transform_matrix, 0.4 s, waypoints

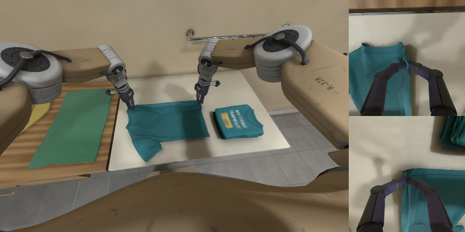R 516 -204 849, 5 0 -100, -100 0 -5, 0, tips 0 -10 144, 0 7 144. L 517 177 851, 5 0 -100, 100 0 5, 0, tips 0 10 144, 0 -7 144. Base. Head -7 57. Camera 91 -9 1381, 53 -7 -85, -12 -99 0
right matrix: -0.001 -0.999 0.049 0.516 -1.000 0.001 0.003 -0.204 -0.003 -0.049 -0.999 0.849; gripper: 0.000; thumb: 0.000 -0.010 0.144; index: 0.000 0.007 0.144
left matrix: -0.003 0.999 0.047 0.517 1.000 0.003 -0.003 0.177 -0.003 0.047 -0.999 0.851; gripper: 0.000; thumb: 0.000 0.010 0.144; index: 0.000 -0.007 0.144
base: 0.000 0.000 0.000
head: -0.122 1.002

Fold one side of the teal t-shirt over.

right matrix: 0.000 -0.997 0.072 0.535 -1.000 0.000 0.001 -0.203 -0.001 -0.072 -0.997 0.835; thumb: 0.000 0.011 0.132; index: 0.000 -0.023 0.125
left matrix: -0.005 0.997 0.074 0.536 1.000 0.005 -0.002 0.176 -0.002 0.074 -0.997 0.836; thumb: 0.000 -0.011 0.132; index: 0.000 0.022 0.125
